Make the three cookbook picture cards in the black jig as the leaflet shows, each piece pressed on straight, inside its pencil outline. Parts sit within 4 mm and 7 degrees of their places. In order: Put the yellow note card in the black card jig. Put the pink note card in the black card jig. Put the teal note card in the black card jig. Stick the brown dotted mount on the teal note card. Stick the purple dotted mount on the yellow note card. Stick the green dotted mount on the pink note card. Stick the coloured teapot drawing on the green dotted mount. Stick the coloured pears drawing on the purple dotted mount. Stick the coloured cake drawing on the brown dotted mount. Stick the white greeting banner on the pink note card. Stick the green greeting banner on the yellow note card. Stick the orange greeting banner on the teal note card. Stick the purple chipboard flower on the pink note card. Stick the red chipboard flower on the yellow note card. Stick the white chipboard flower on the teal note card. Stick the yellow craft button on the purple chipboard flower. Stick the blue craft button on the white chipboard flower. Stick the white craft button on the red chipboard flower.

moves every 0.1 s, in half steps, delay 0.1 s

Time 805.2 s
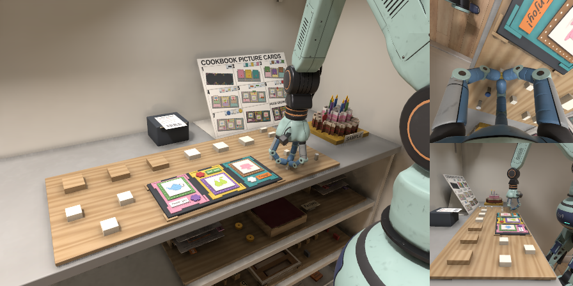C526 R556608437500600500451500587007t500489633i510505633m490506633e561468398

R500488500
R497472499
R490458494
R461456477
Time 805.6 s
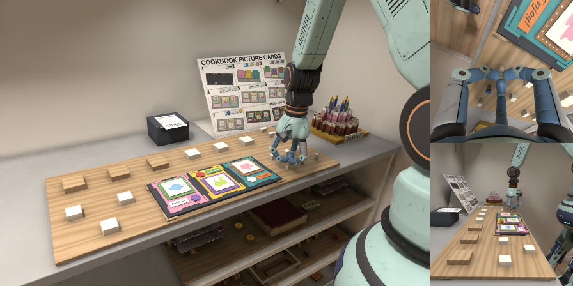C526 R556605437500600500451500587007t500489633i510505633m490506633e561466396

R432462459
R415478450
R407492448
R406500446
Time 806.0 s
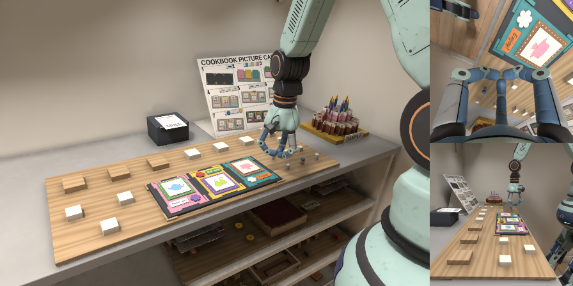C526 R543597429500600501451500587007t500489633i510505633m490506633e556460386

R408500445
R405500445
R403500446
R403500446
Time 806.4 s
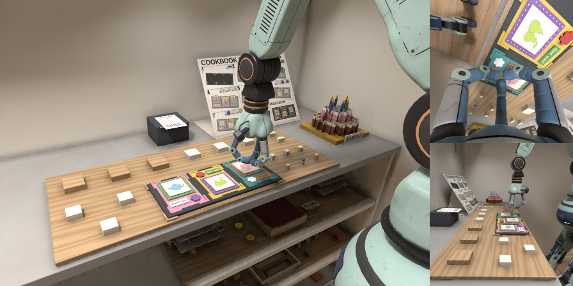C526 R523597417501600501451500587007t500489633i510505633m490506633e547459380

R402500444
R405502445
R409506447
R424516457
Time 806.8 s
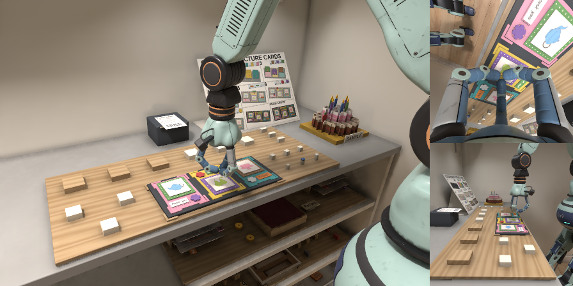C526 R502597404501600501451500587007t500489633i510505633m489506633e538461374

R447526469
R471528482
R491524496
R500516500
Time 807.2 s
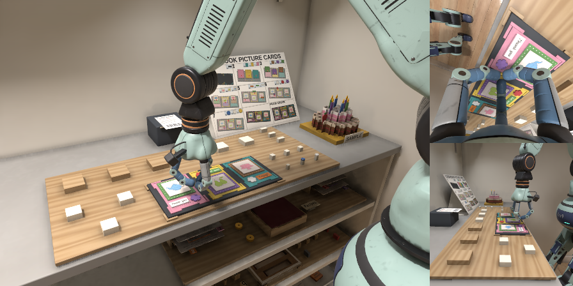C526 R490602396501600500451500587007t500489633i510505633m489506633e529466373

R501508502
R500504500
hold
hold
